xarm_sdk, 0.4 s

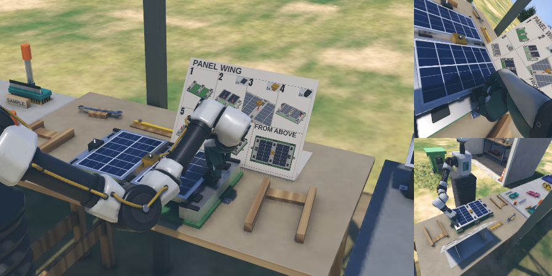R 554 -395 73, -1 -1 -100, 75 66 -1, 5, tips 18 33 106, 18 61 108, 7 43 74, -10 40 65, -22 39 59. Base. Camera -528 -885 811, 80 38 -47, 44 -90 2
arm.set_servo_cartesian([553.5, -395.4, 72.8, -179.5, 0.0, 131.5])
arm.set_gripper_position(41)
arm.move_thumb(17.5, 32.6, 106.4)
arm.move_index(18.1, 61.4, 108.0)
arm.move_middle(6.7, 43.0, 74.0)
arm.move_ring(-9.6, 40.3, 65.4)
arm.move_little(-21.6, 39.2, 58.8)
base.move(0.0, 0.0, 0.0)

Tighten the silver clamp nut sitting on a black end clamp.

arm.set_servo_cartesian([552.9, -394.8, 71.9, -180.2, -0.4, 134.6])
arm.set_gripper_position(15)
arm.move_thumb(17.9, 34.3, 105.0)
arm.move_index(18.9, 56.5, 106.3)
arm.move_middle(6.7, 43.1, 73.1)
arm.move_ring(-9.6, 40.4, 64.8)
arm.move_little(-21.1, 39.2, 58.3)
base.move(-0.1, 0.1, 0.0)
